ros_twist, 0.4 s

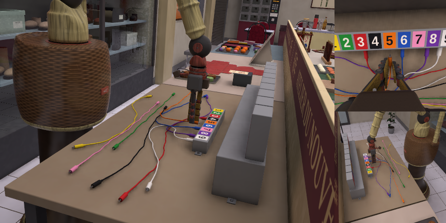R 585 10 49, 0 0 -100, 0 -100 0, 10. Base. Camera 839 -1136 486, -28 90 -34, 94 32 7

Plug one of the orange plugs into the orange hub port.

twist: {linear: {x: 0.002, y: 0.001, z: -0.010}, angular: {x: 0.00, y: 0.00, z: 0.01}}
gripper: {position: 0.000}
cmd_vel: {linear: {x: 0.000, y: 0.000}, angular: {z: 0.000}}
